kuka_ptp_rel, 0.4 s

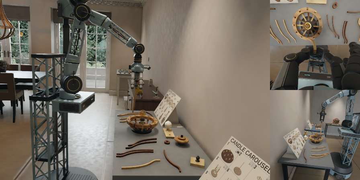R joints -37 4 -22 120 2 56 98, 526 132 390, 0 0 -100, 10 -99 0, 6, tips 0 -16 176, 30 113 166, 0 13 178, -30 113 166. Torso joints 493. Base. Camera 655 -1475 674, -8 98 -20, 99 10 5

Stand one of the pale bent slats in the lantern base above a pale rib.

PTP_REL {A1 -7.45, A2 7.83, A3 -0.25, A4 -8.02, A5 3.35, A6 0.81, A7 6.40}
GRIP(0.0)
